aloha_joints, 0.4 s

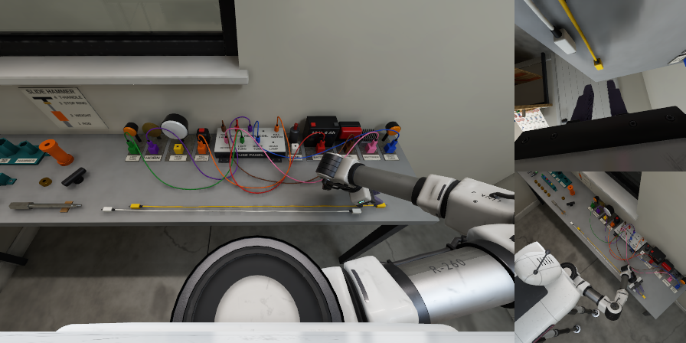R joints 84 102 -121 124 -134 96 141, 552 -369 867, -5 -79 -61, 100 -6 0, 24. Torso joints 664. Base. Head 0 55. Camera 242 0 1445, 57 0 -82, 0 -100 0
[1.469, 1.783, -2.120, 2.158, -2.332, 1.682, 2.459, 0.21, 0.664, 0.000, 0.000, 0.000, 0.000, 0.959]

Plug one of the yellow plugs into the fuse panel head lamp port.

[1.424, 1.754, -2.194, 2.177, -2.429, 1.715, 2.505, 0.21, 0.664, 0.000, 0.000, 0.000, -0.002, 0.959]
